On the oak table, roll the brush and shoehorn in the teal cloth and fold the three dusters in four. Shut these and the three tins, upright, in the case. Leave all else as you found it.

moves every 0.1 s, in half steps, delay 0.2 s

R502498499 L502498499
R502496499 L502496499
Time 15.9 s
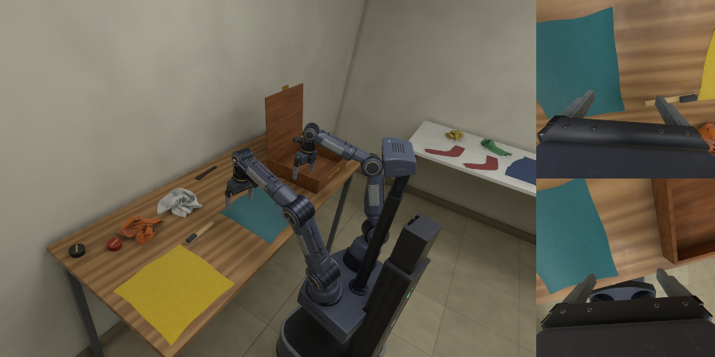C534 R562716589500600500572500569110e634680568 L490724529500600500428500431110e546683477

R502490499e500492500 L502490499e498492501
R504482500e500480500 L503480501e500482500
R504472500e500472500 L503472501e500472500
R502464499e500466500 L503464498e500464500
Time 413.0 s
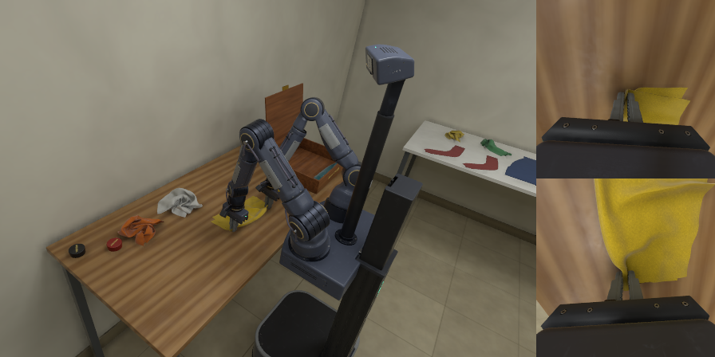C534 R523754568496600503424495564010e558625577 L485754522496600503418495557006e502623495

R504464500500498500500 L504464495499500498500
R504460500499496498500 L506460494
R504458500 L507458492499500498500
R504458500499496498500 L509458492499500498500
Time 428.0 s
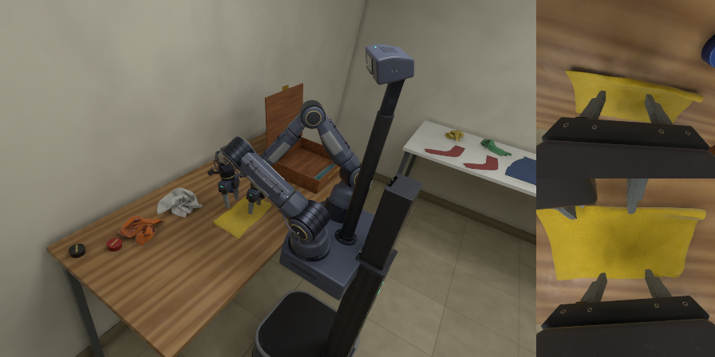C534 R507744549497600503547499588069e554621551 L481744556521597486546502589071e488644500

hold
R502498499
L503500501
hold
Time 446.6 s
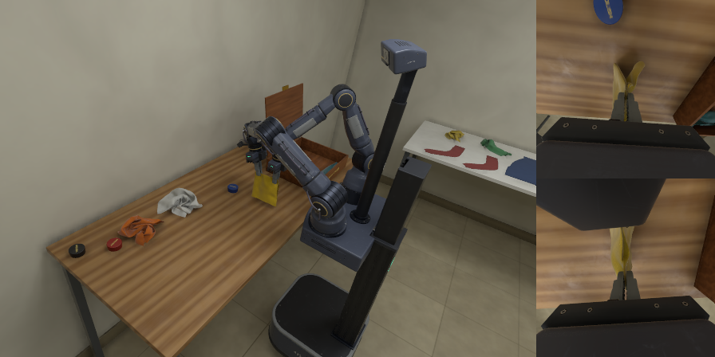C534 R529723577498600501556500583004e587612584 L509723591523596484556500583004e514635531

R513464522500476500500 L503464505501476502500
R516464528500474500500 L506464506500474500500
R515466530500472500500 L508466509500472500500
R515470530500472500500 L509468511500472500500
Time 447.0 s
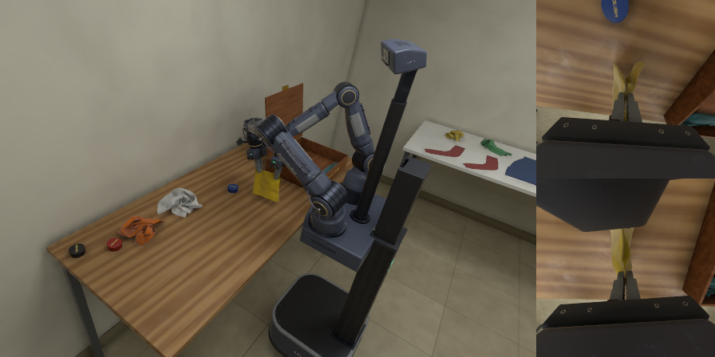C534 R531717582498600500543501590004e594608589 L510717592525596489543500591004e516631528

R516472532500472500500 L509470511500472500500
R517474534500474500500 L509474511500474500500
R517476537500474500500 L510476513500472500500
R518478538502474499500 L514478515500472500500
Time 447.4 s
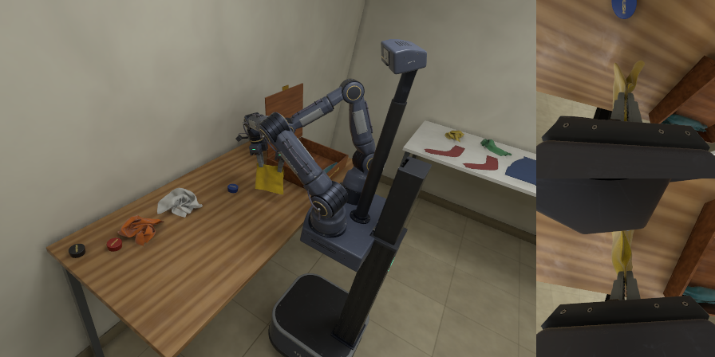C534 R534711588498600500523501597004e600606596 L511710594527596494523500597004e518628527

R518478538502472499500 L516478516500474500500
R520478539500472500500 L520478518500474500500
R521480544500474500500 L522478522500474500500
R520480546500474500500 L524480525500472500500
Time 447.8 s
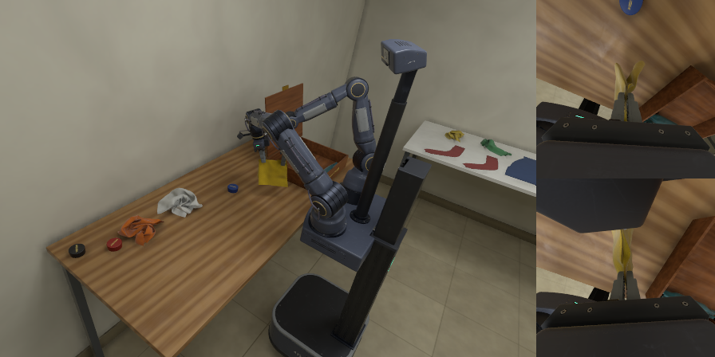C534 R537706596498600500506500600004e604606600 L513706597528596498506500600004e520626527

R519482545500474500500 L522484526500472500500
R521484548500472500500 L522484526500472500500
R520486551502472499500 L523486528500474500500
R520490551502474499500 L524488530500474500500
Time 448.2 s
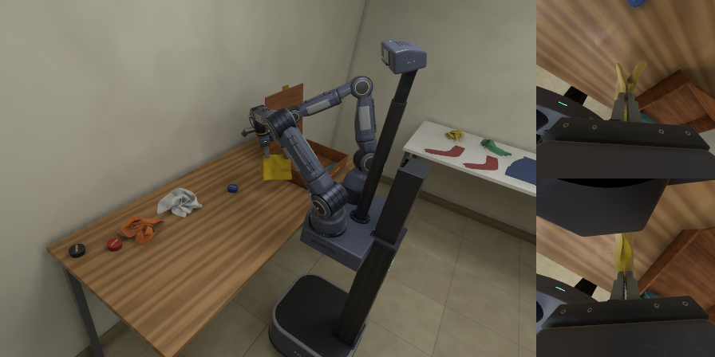C534 R541703605498600499487501599004e610605605 L518702602528596504486500599004e523624528

R519490553500474500500 L525490532500472500500
R520492558500474500500 L526492536500472500500
R519494561500472500500 L525494539500474500500
R517496564502472499500 L525496543501474502500
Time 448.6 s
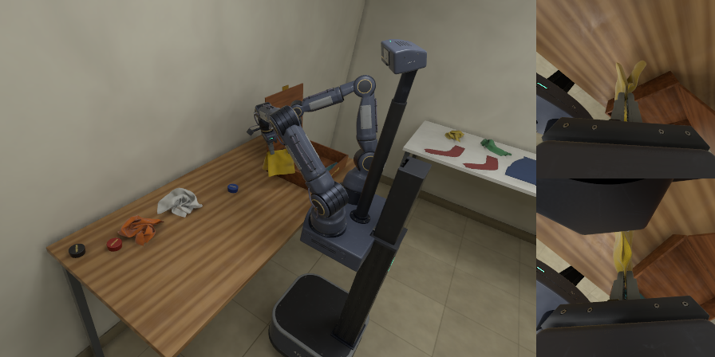C534 R545700618499600499465501594004e616605610 L524700610526596510464500593004e527622531

R517496569502472499500 L527496547501472502500
R516494572500472500500 L528496553500472500500
R516496572501474502500 L529496555500472500500
R518496575503474501500 L533496557500472500500
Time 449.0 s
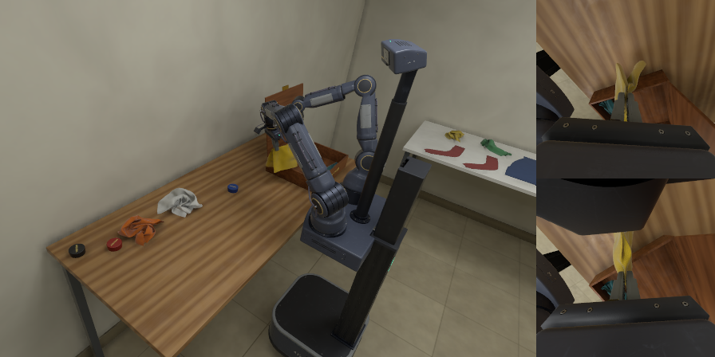C534 R548699631499600499449501586004e617606613 L528699618524596514449500586004e530622536

R520498574502474499500 L535496556501474502500
R523498572500474500500 L535498556501476502500
R524498569500478500500 L535500556500478500500
R528500567500482500500 L538500557500480500500
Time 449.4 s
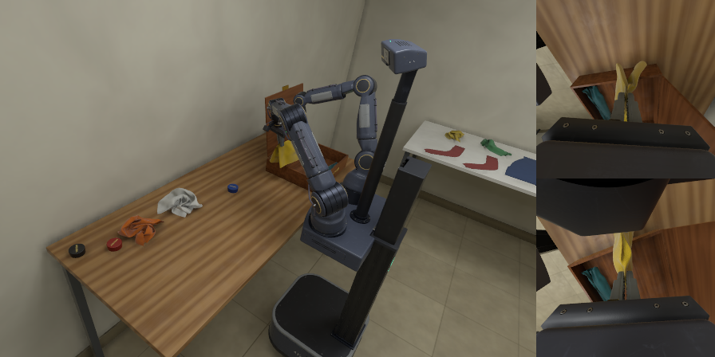C534 R552699646499600499433501574004e618608618 L535699631521596518433500574004e536624544

R529502569502482499500 L539502556502482499500
R528502565503484501500 L539502556502484499500
R525502555503486501500 L534502550500486500500
R521502541500488500500 L527502538501490502500
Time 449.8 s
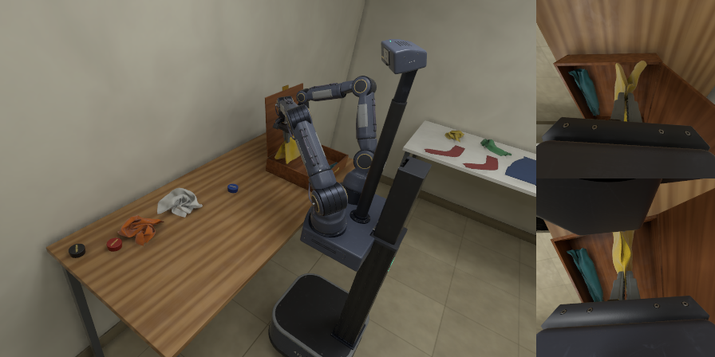C534 R558699664500600498422501562004e619611624 L544699645518596521422501562004e544630557

R515500530500492500500 L520502526501492502500
R509498516 L511500512
hold
hold
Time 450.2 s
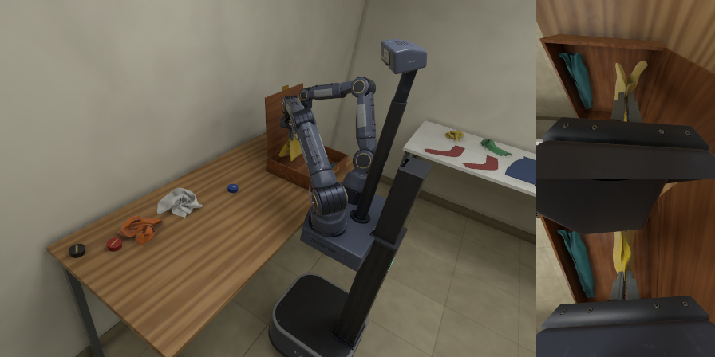C534 R562700672499600498418501557004e619612626 L549700653516596522418500557004e548634562

hold
hold
R501498497500498500500
R500498496 L499496494
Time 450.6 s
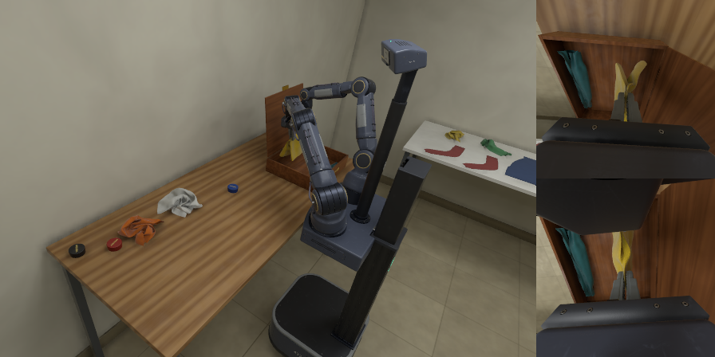C534 R563700673499600498418500557004e619612626 L550700653515596523418500557004e548634562

hold
hold
hold
hold
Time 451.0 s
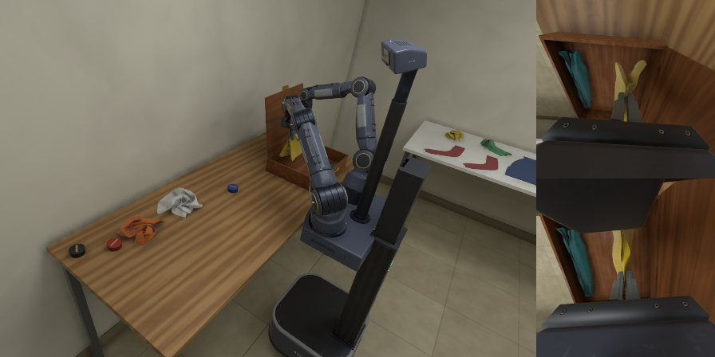C534 R563700672499600498417500556004e619612627 L549700653515596523418500557004e548634562

hold
hold
hold
hold
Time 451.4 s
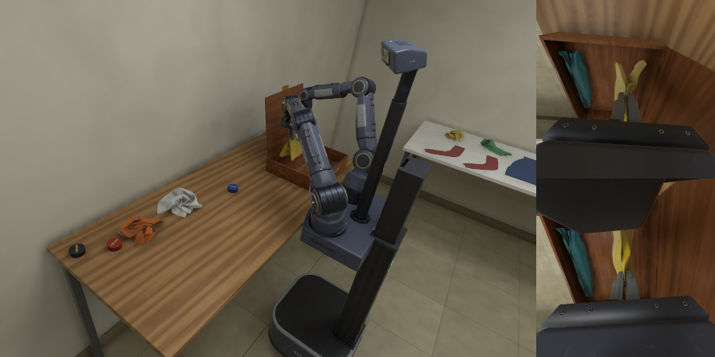C534 R563700672499600498417500556004e619612627 L549700653515596522418500557004e548634562

R497506502 L497506502
R492514507 L492516507
R490524510 L488526511500498500500
R488528511 L488530511
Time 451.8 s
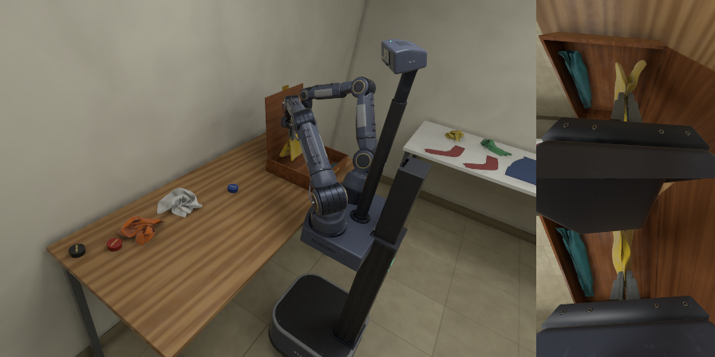C534 R562701673499600498417500556004e619613627 L549700653515596523418500557004e548635562

R490532510 L490532510
R492532509 L492532509
R495530507 L492530507
R497528506 L496530505
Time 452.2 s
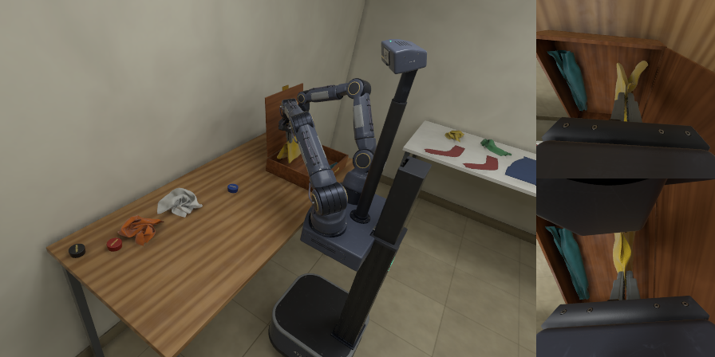C534 R560707676499600498417501556004e615616630 L547707656515596522417500556004e547640566

R499528503 L499530503
R500530500 L500530500
R500528500 L500528500
R502530499 L501530497
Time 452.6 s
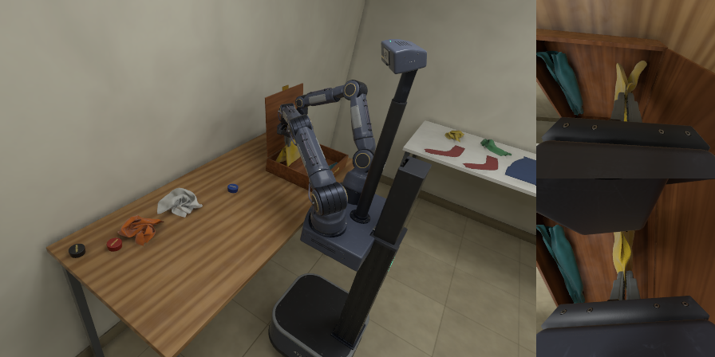C534 R559714677499600498417501556004e612619633 L546714658515596522417500556004e547644568

R505530497 L502530496
R508528493 L505530493
R512524489e491504501 L512526489
R517522485 L519522484
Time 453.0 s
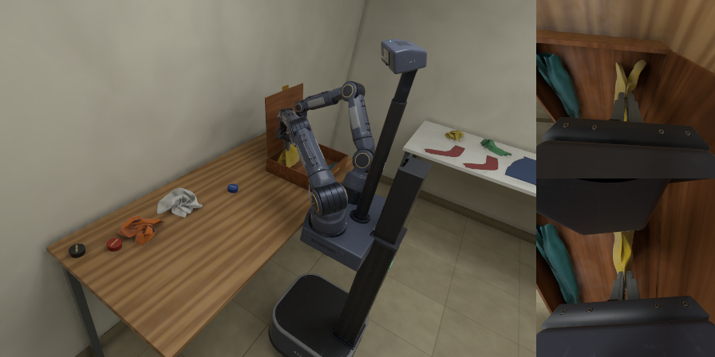C534 R559721678499600498417501556004e611621635 L546720659515596522417500556004e546646569

R522516482 L522516482
R526510480 L526510480
R529508478 L529508478
R529510478 L528510477
